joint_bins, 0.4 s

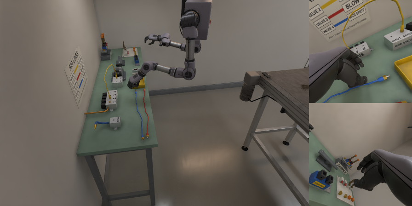R joints -11 6 113 -17 -24 -1, 520 -331 230, 66 -33 -67, 75 24 62, 30, tips 15 25 125, 22 69 126, 5 70 126, -11 40 66, -27 37 59. L joints -11 8 112 -6 -63 39, 439 333 102, 13 -14 -98, -86 -50 -4, 30, tips 15 -25 125, 22 -69 125, 5 -70 125, -11 -40 66, -27 -38 59. Torso joints 621. Base. Camera -93 1525 904, 23 -76 -60, -96 -27 -4

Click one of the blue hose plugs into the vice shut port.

128 128 128 128 128 128 79 128 128 128 128 128 128 128 128 128 128 128 128 128 128 128 131 114 111 122 145 116 79 128 128 128 128 128 128 128 128 128 128 128 128 128 128 128 128 128 128 128
